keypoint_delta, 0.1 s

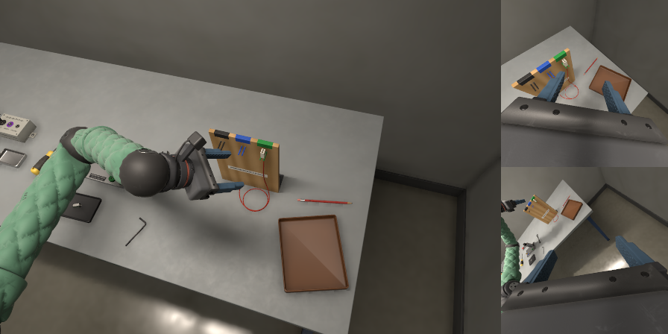R -68 601 -399, 31 60 74, 71 37 -60, 110. L -91 671 388, 68 63 37, 36 14 -92, 71. Camera 1038, -6 86 51, 100 7 0

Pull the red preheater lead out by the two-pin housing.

R500500500500500500500500500 L521504500494498533478505506
